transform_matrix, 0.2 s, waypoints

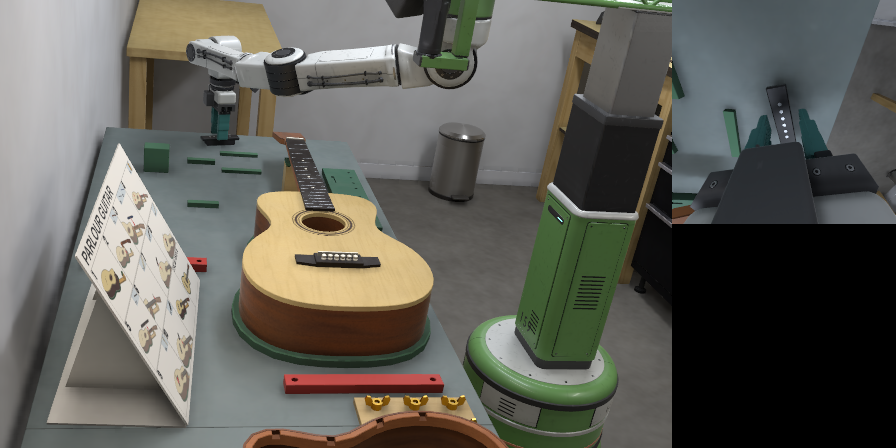R 789 -447 894, 0 0 -100, 27 -96 0, 42. Base. Camera 913 1689 1624, -20 -89 -41, -98 16 12
matrix: 0.963 0.269 -0.003 0.789 0.269 -0.963 0.000 -0.447 -0.003 -0.001 -1.000 0.894; gripper: 0.042
base: 0.000 0.000 0.000

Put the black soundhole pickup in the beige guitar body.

matrix: 0.963 0.269 -0.002 0.789 0.269 -0.963 0.000 -0.447 -0.002 0.000 -1.000 0.888
